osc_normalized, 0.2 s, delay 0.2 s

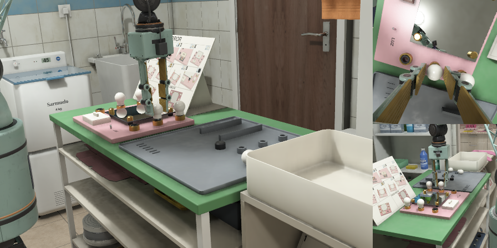R 512 -266 83, 0 0 -100, 99 16 0, 47. Base. Camera -170 -1557 430, 50 82 -27, 84 -54 -7

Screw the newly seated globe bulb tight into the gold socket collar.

[0.000, 0.000, 0.000, -0.004, -0.006, 0.490, 0.47, 0.000, 0.000, 0.000]
